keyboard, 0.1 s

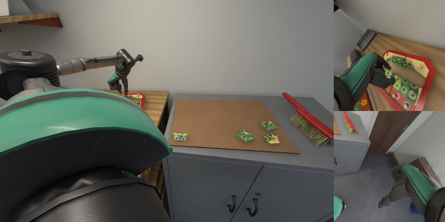R 397 154 -206, 0 100 -1, 87 1 50, 96, tips 15 -12 123, 21 106 124, 4 106 125, -13 107 122, -28 104 102. L -263 366 677, -1 100 0, 83 1 -56, 15, tips 15 -26 125, 15 -68 126, 7 -44 73, -10 -41 65, -21 -39 60. Base. Head 60 35. Camera 1358, -4 60 80, 100 7 0

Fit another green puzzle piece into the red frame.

L> d23 s5 e1 x1
